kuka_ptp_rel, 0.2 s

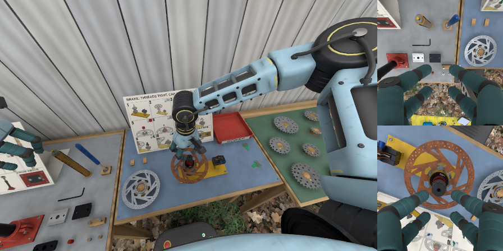R joints 118 24 -122 115 -73 63 144, 388 -61 950, 0 0 -100, -42 91 0, 30, tips 19 -23 131, 19 23 131, -19 23 131, -19 -23 131. L joints 148 82 -127 119 -73 105 -53, 369 352 1099, 0 0 -100, 0 -100 0, 24, tips 19 20 131, 19 -20 131, -19 -20 131, -19 20 131. Torso joints 705. Base. Camera 129 -15 1402, 64 -14 -76, -21 -98 0

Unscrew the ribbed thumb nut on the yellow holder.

R: PTP_REL {A1 -1.15, A2 -0.44, A3 -0.96, A4 -0.04, A5 -1.51, A6 -1.22, A7 0.68}
R: GRIP(30.3)
L: GRIP(23.8)
